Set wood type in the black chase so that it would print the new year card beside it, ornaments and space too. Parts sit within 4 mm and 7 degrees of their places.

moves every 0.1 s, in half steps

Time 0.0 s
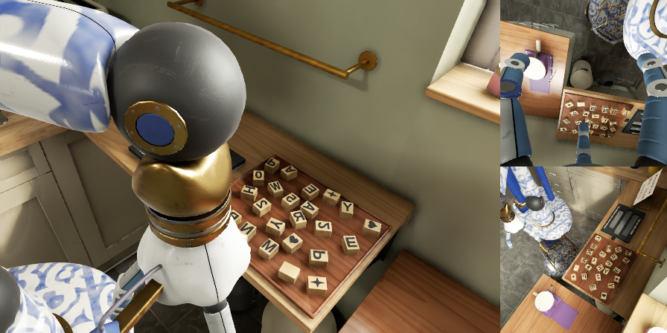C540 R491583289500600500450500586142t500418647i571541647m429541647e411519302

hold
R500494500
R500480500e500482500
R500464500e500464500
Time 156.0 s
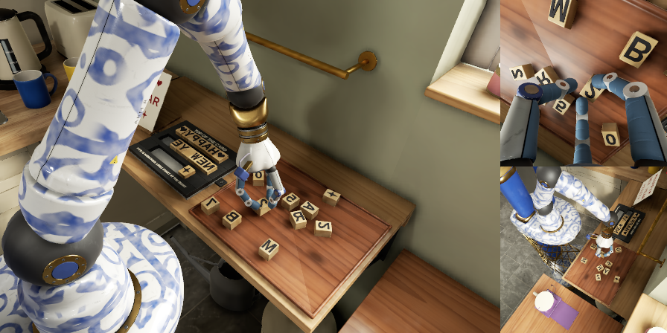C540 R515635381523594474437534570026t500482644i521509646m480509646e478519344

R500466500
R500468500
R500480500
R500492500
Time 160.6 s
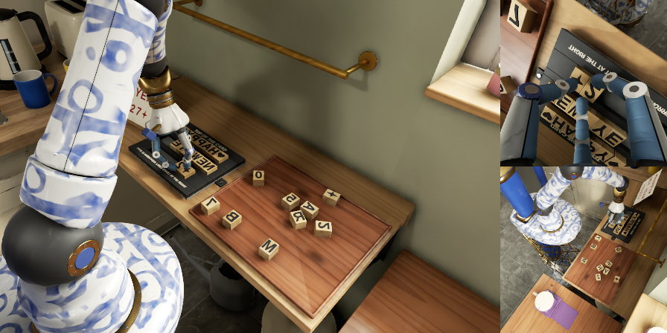C540 R465637412526594477432534564026t500482644i521509646m480509646e465526366

R503498497t500498501i495500498m506500498
Rt500493502i500503500m500503500
R501496498t500490502i504505500m496505500
R501490498t500491501i505505500m495505500
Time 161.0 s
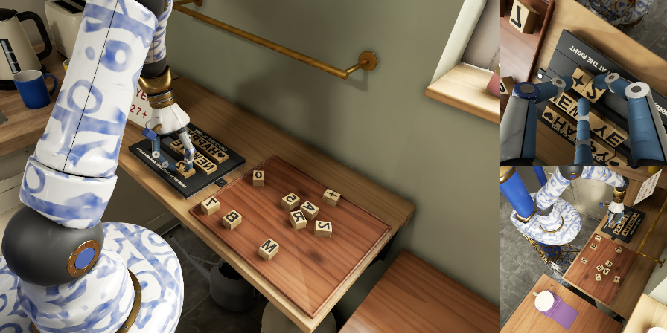C540 R465636412525594477432534564035t500474646i522512646m478512646e465526366

R500484500t500497500i503503500m497502500
R503476500t500495500i505503500m495503500
R506470500i503502500
R521468497499492502500
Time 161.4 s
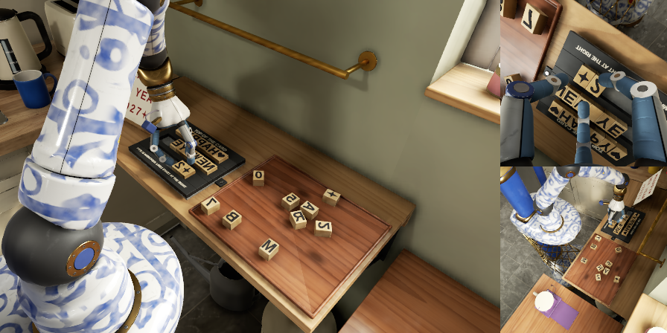C540 R466631412525594477431534564047t500468646i527516646m473516646e464524363

R542472494500480503500
R572480491503468503500
R594490490503458503500
R607496487502452501500
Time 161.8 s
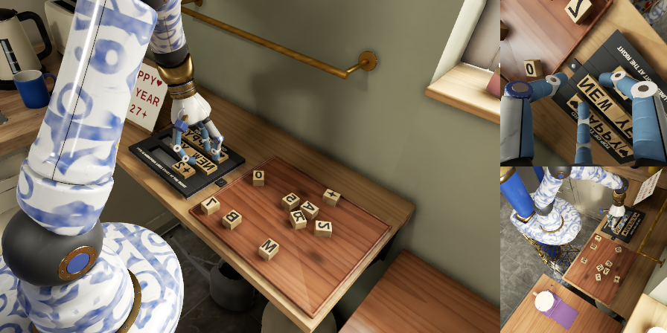C540 R482628410528595484417532545048t500468646i527516646m472516646e468520356

R611500488500450500500
R611504488501450498500
R608508489503452497500
R597514489501456496500
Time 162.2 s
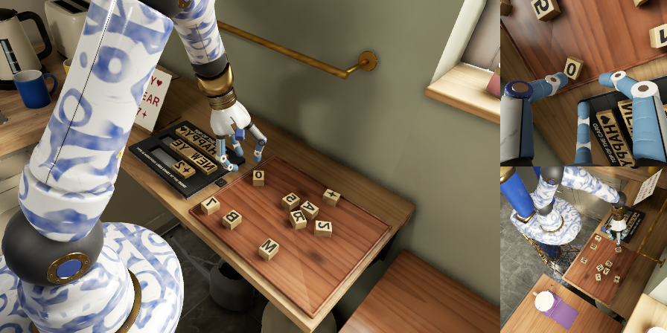C540 R505629408532595495406532514048t500468646i527516646m472516646e475519348

R580518491501462496500
R553516494500474497500
R527512497500486497500
R508506499
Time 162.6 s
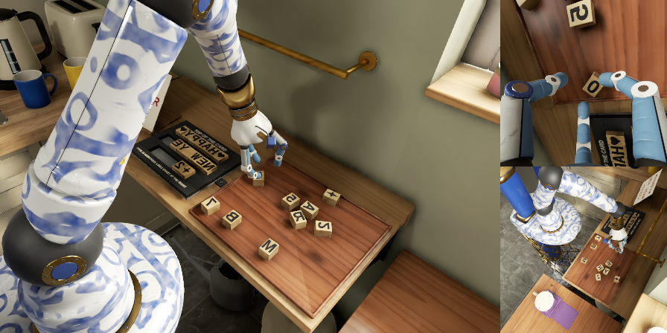C540 R515632406534594500406534498048t500468646i527516646m472516646e480520346

hold
hold
hold
R503506503e511506499
R506514502
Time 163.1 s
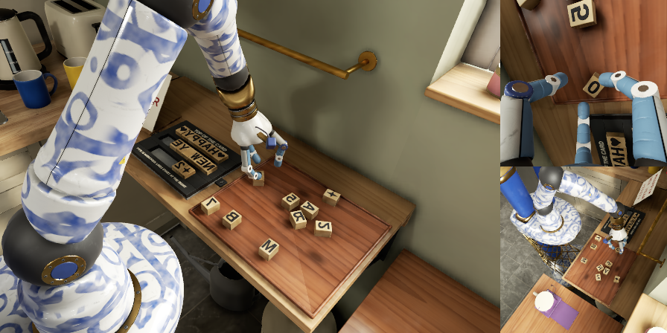C540 R515632407534594500406534498048t500468646i527516646m472516646e480521346

R506522502
R502524501
R498518499
Rt500502500i498499500m502499500
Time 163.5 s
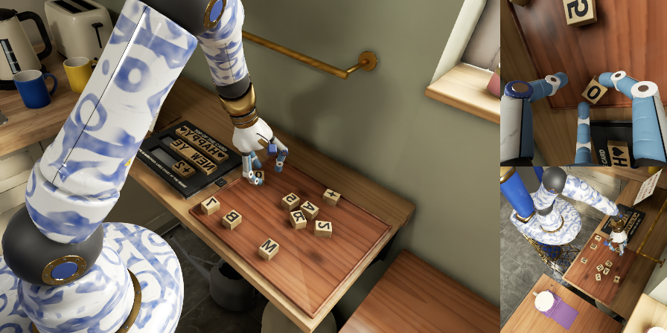C540 R516637407534594500406534498048t500468646i527516646m472516646e483523348

Rt500508500i493496500m507496500
R499500502t500511500i490494500m510494500
R497500500t500501500i499499500m501499500
Rt500503499i495497498m505497498
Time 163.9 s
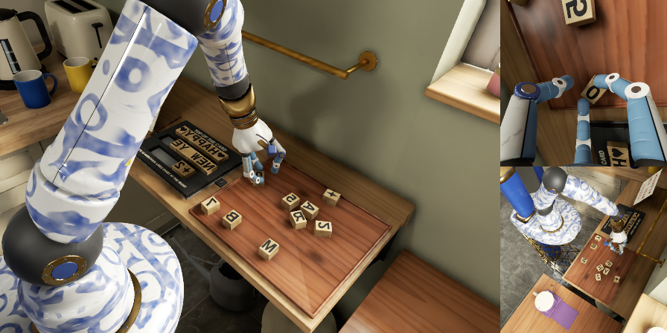C540 R515637407534594500406534498033t500476646i522512647m478512647e482523348

R497500500t500505498i492496497m508496497
Rt500507498
R498496499
R500492500
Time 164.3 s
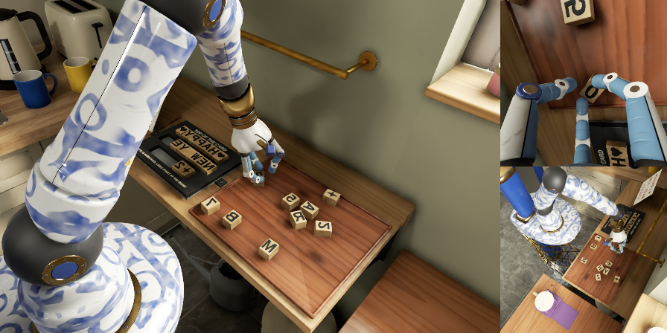C540 R515637407534594500406534498027t500481644i520509646m479509646e482523348

R500482500
R500472500
R500466500
R500468500
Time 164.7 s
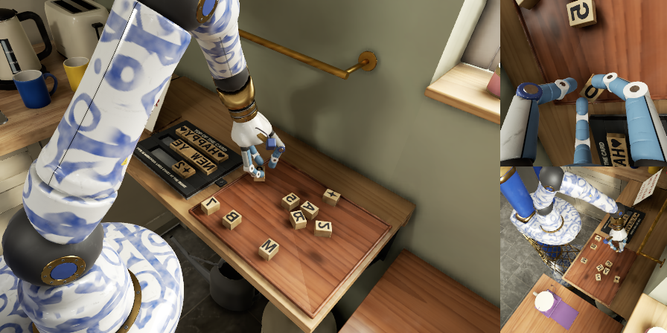C540 R515633407534594500406534499027t500481644i520509646m479509646e480521346

R500480500
hold
hold
hold
R493496502502502501500
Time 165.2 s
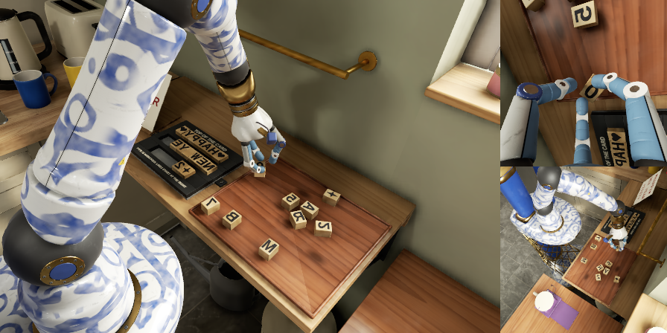C540 R515629407534594500406534498027t500481644i520509646m479509646e480520345

R482490503502508501500
R457486507502518501500
R431486512500528503500
R410486517499536504500
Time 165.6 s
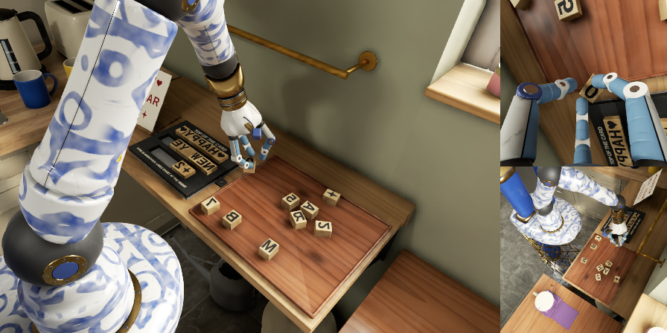C540 R506627408533594497406533510027t500481644i520509646m479509646e476519346

R398488519497542503500
R391494521499544502500
R388500522499544502500
R388504522497546500500
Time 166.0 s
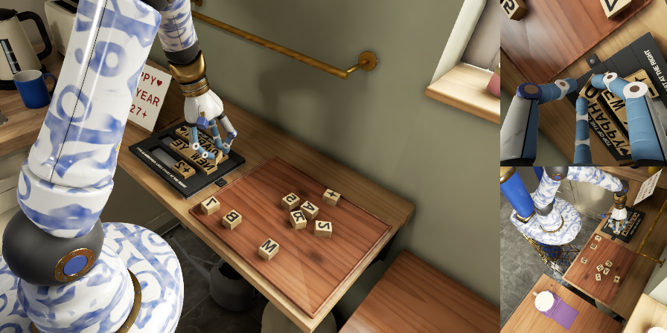C540 R487625412530595489412532535026t500481644i520509646m479509646e469520354

R392508520497544500500
R402514518498540499500
R417518515498534499500
R445516511498522499500
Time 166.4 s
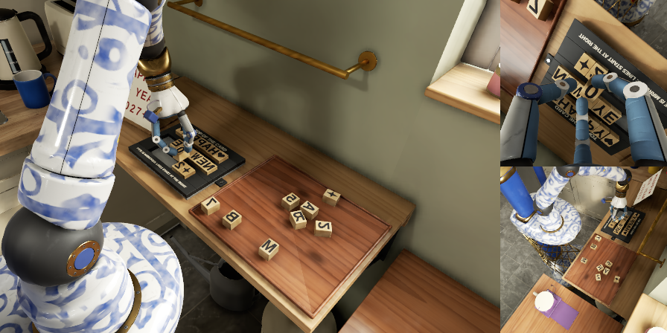C540 R463628416526594478428534561026t500481644i520509646m479509646e463524364

R471512506499510502500
R490506502500504500500
R498502499
hold
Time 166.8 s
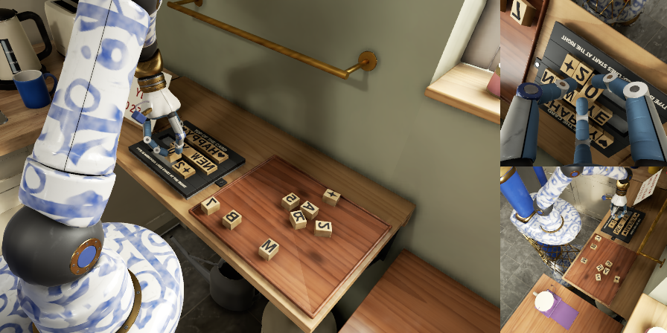C540 R459630417526594477432535564026t500481644i520509646m479509646e462526367

hold
hold
hold
R500504500
R501508498
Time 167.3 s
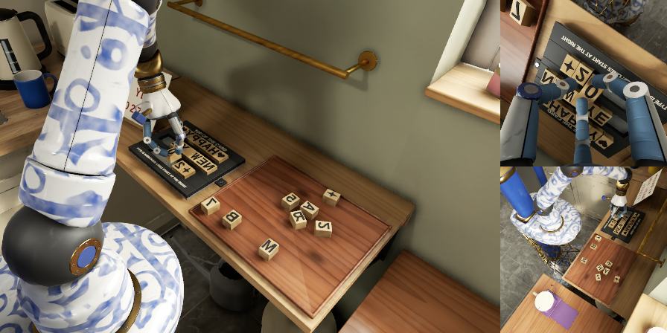C540 R459630417525594477432535564026t500481644i520509646m479509646e462526367

R501510498
R500508500
R500508500
R500508500
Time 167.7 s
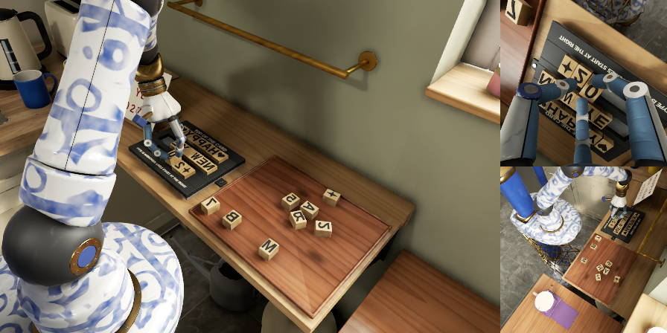C540 R460632417525594477432535564026t500481644i520509646m479509646e462526368

R500510500
R500510500
R501510498500500503500
R501510498
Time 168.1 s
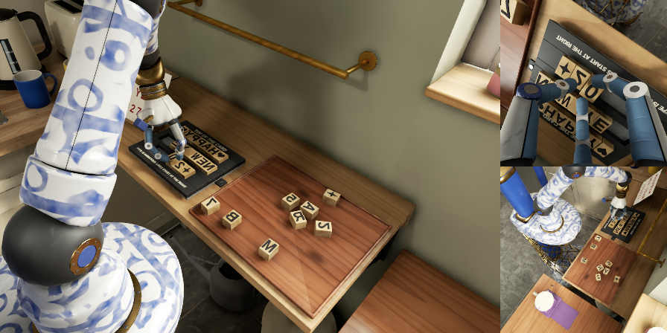C540 R460635417525594477431534564026t500481644i520509646m479509646e463527369

R501508498
R501508498
R501510498
R501508498e507506504
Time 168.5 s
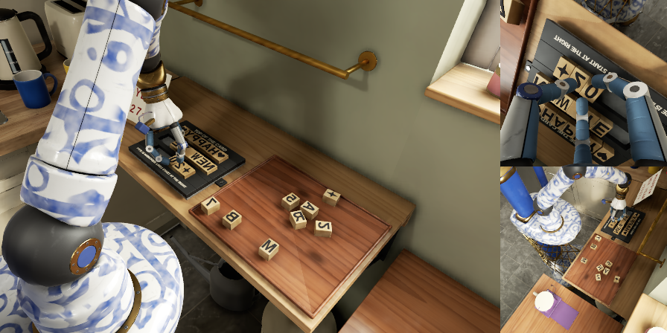C540 R460637417524594477431534564026t500481644i520509646m479509646e463528369

R501504498
hold
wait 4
R501500498
R503498497t500498501i495500499m504500499
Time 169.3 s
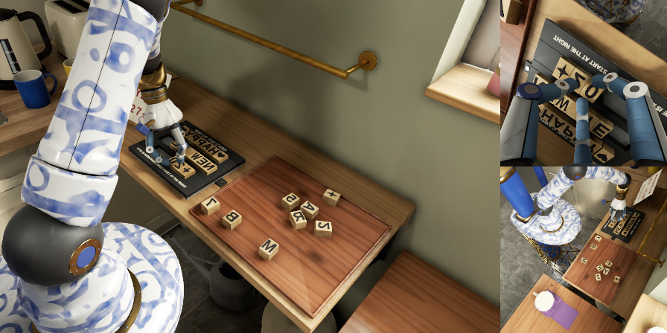C540 R460637416524594477431534564027t500481644i521509646m480510646e464528369

R503496497t500493502i500503500m499503500
R503496497t500490502i504505500m496504500
R501490498i505505500m495504500
R500484500t500497501i503502501m497502501
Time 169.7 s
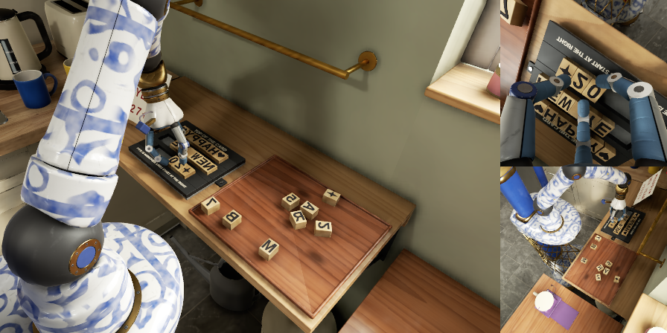C540 R461635416524594477431534564040t500472646i524514646m476514646e464528368

R500476500t500495500i505503500m496503500
R505472497t500496500m497502500
R522470487500506500500
R544472474501512498500
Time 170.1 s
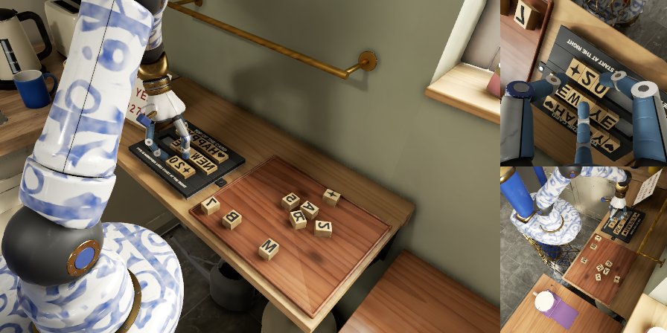C540 R463630414524594476433534566048t500468647i528516646m473516646e464525365

R574480458502520501500
R597488444502528501500
R609496436502532501500
R613498434502534501500
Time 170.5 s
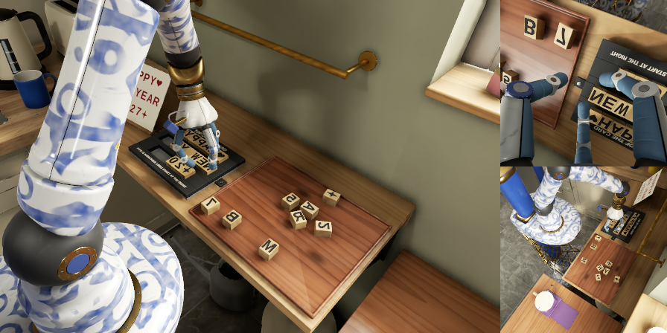C540 R483628402518595474447532579048t500468647i528516646m473516646e469520355

R615500433502534501500
R616500434500532500500
R615500436500532500500
R615500436498534499500
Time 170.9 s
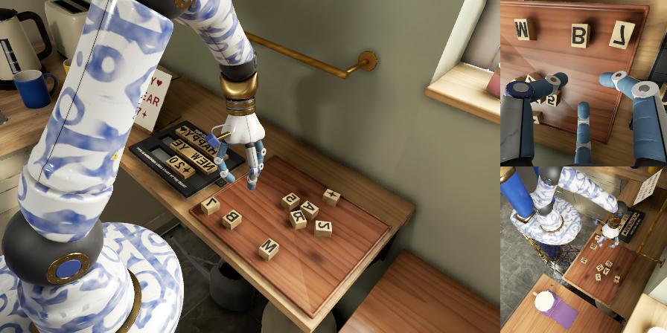C540 R507628388510595471467530589048t500468647i528516646m473516646e475519347

R613500434498534499500
R613500434498532499500e550516477
R613504434496532499500
R612510436496532499500
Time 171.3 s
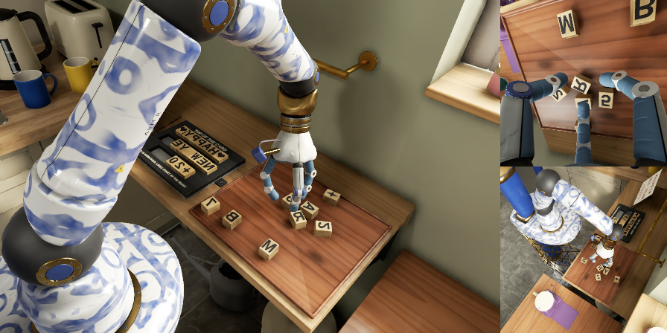C540 R530628374502595468489532594048t500468647i528516646m473516646e486522342

R600516444497530497500
R583518453497524497500
R556516469497516497500
R530512484
